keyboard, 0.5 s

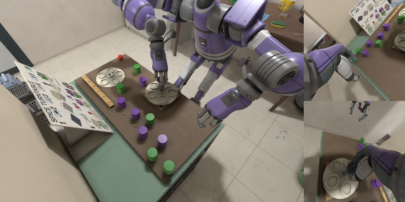R 33 512 538, 0 100 1, 10 1 -99, 41, tips 15 18 124, 24 73 125, 7 74 125, -10 42 57. L 185 448 269, 0 100 0, 94 0 35, 49, tips 15 -14 124, 24 -79 125, 6 -79 125, -10 -40 66. Base. Camera 652, -2 79 62, 100 3 0

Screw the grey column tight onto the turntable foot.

R> r1 k1 e40 x15 L> x1
